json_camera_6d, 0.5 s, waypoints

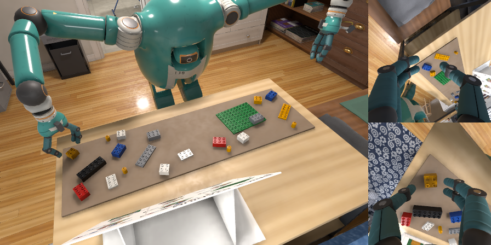R -414 84 792, 5 71 70, 48 -64 61, 56, tips 0 -37 145, 12 36 146, -12 36 146. L 535 -262 894, -14 88 46, -21 43 -88, 40, tips 0 29 145, 12 -28 146, -12 -28 146. Base. Camera 1436, -5 -71 -70
{"right": {"position": [-0.414, 0.084, 0.792], "rotation": [-0.876, -0.306, 0.374, 0.480, -0.635, 0.605], "gripper": 0.056, "thumb": [0.000, -0.037, 0.145], "index": [0.012, 0.036, 0.146], "middle": [-0.012, 0.036, 0.146]}, "left": {"position": [0.535, -0.262, 0.894], "rotation": [0.968, 0.221, -0.119, -0.206, 0.427, -0.880], "gripper": 0.040, "thumb": [0.000, 0.029, 0.145], "index": [0.012, -0.028, 0.146], "middle": [-0.012, -0.028, 0.146]}, "base": [0.000, 0.000, 0.000]}

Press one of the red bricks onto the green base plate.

{"right": {"position": [-0.414, 0.084, 0.792], "rotation": [-0.875, -0.306, 0.375, 0.481, -0.635, 0.605], "gripper": 0.057, "thumb": [0.000, -0.037, 0.145], "index": [0.012, 0.036, 0.146], "middle": [-0.012, 0.036, 0.146]}, "left": {"position": [0.411, -0.160, 0.877], "rotation": [0.789, 0.521, 0.325, 0.113, 0.396, -0.911], "gripper": 0.040, "thumb": [0.000, 0.029, 0.146], "index": [0.012, -0.028, 0.146], "middle": [-0.012, -0.028, 0.146]}, "base": [0.000, 0.000, 0.000]}
